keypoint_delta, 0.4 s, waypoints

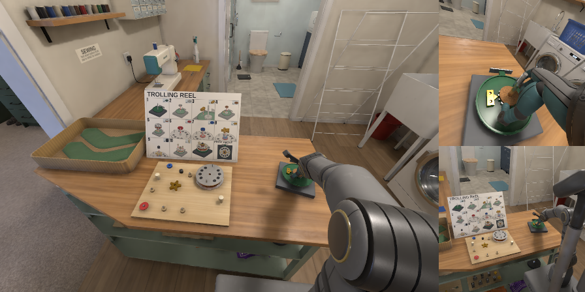R 310 524 456, -19 94 29, 85 0 53, 26, tips 13 12 91, 13 64 91, 5 38 53. Base. Camera 567, 0 64 77, 100 0 0

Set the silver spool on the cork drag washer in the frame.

R500485500495499497503499502t500498499i500504500m500499508 B500500500
